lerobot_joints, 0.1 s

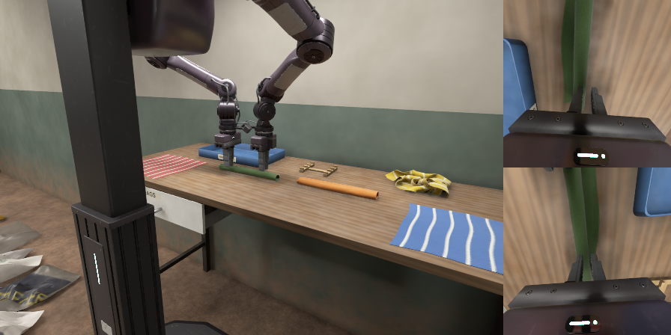R joints 61 18 -101 71 -62 -20 51, 449 -70 891, 0 0 -100, 100 1 0, 15. L joints 60 21 -102 77 -61 -22 54, 423 76 887, 0 0 -100, -100 -1 0, 15. Torso joints 945. Base. Camera -459 -627 1202, 80 54 -28, 56 -83 0
{"right_j1.pos": 61.5, "right_j2.pos": 17.7, "right_j3.pos": -100.7, "right_j4.pos": 70.9, "right_j5.pos": -62.5, "right_j6.pos": -19.6, "right_j7.pos": 50.7, "right_grip.pos": 14, "left_j1.pos": 60.4, "left_j2.pos": 20.9, "left_j3.pos": -101.8, "left_j4.pos": 77.3, "left_j5.pos": -61.1, "left_j6.pos": -22.2, "left_j7.pos": 54.1, "left_grip.pos": 13, "t1.pos": 945.4, "forward.pos": 0.0, "left.pos": 0.0, "turn_left.pos": 0.0}

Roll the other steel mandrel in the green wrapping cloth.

{"right_j1.pos": 61.4, "right_j2.pos": 19.4, "right_j3.pos": -100.4, "right_j4.pos": 75.1, "right_j5.pos": -63.3, "right_j6.pos": -21.2, "right_j7.pos": 52.8, "right_grip.pos": 14, "left_j1.pos": 60.2, "left_j2.pos": 20.8, "left_j3.pos": -101.9, "left_j4.pos": 76.9, "left_j5.pos": -61.0, "left_j6.pos": -21.9, "left_j7.pos": 53.8, "left_grip.pos": 14, "t1.pos": 945.1, "forward.pos": 0.0, "left.pos": -0.2, "turn_left.pos": 0.0}
